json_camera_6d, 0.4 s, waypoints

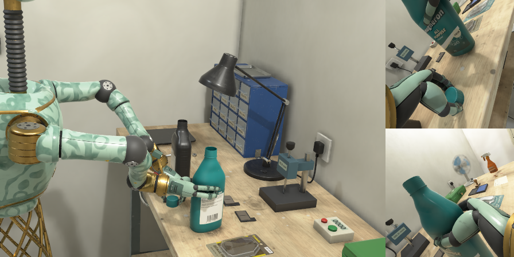R 42 161 1305, 79 1 62, 59 30 -75, 56, tips 12 6 105, 18 76 108, 3 73 105. L -63 228 1459, -5 94 34, -99 -10 11, 32, tips 13 -15 104, 18 -59 105, 3 -60 105. Camera 726, 6 -94 -34
{"right": {"position": [0.042, 0.161, 1.305], "rotation": [0.193, -0.952, -0.237, 0.588, 0.305, -0.749], "gripper": 0.056, "thumb": [0.012, 0.006, 0.105], "index": [0.018, 0.076, 0.108], "middle": [0.003, 0.073, 0.105]}, "left": {"position": [-0.063, 0.228, 1.459], "rotation": [-0.137, 0.332, -0.933, -0.989, -0.096, 0.111], "gripper": 0.032, "thumb": [0.013, -0.015, 0.104], "index": [0.018, -0.059, 0.105], "middle": [0.003, -0.060, 0.105]}}

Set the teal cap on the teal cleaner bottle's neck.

{"right": {"position": [0.043, 0.162, 1.306], "rotation": [0.193, -0.953, -0.235, 0.588, 0.304, -0.750], "gripper": 0.042, "thumb": [0.014, 0.034, 0.101], "index": [0.017, 0.070, 0.108], "middle": [0.004, 0.064, 0.104]}, "left": {"position": [-0.061, 0.180, 1.442], "rotation": [-0.102, 0.336, -0.936, -0.993, -0.085, 0.078], "gripper": 0.017, "thumb": [0.015, -0.040, 0.097], "index": [0.017, -0.043, 0.100], "middle": [0.004, -0.051, 0.102]}}
